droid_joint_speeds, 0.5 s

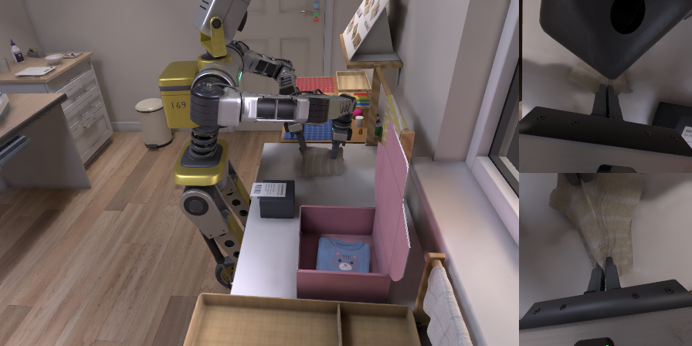R joints 79 -14 -109 51 -79 74 -112, 426 110 68, -15 1 -99, 8 100 0, 5. L joints 55 44 -85 135 44 -92 84, 312 120 104, 25 -2 -97, -8 -100 0, 2. Torso joints 434. Base. Camera 254 -1125 810, -8 83 -55, 100 5 -6

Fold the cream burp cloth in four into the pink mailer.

[0.26, 0.30, 0.11, 0.42, 0.09, 0.10, 0.34, 1.00, 0.30, -0.10, 0.20, 0.03, 0.45, -0.14, -0.19, 1.00, 0.000, 0.000, 0.000, 0.000]
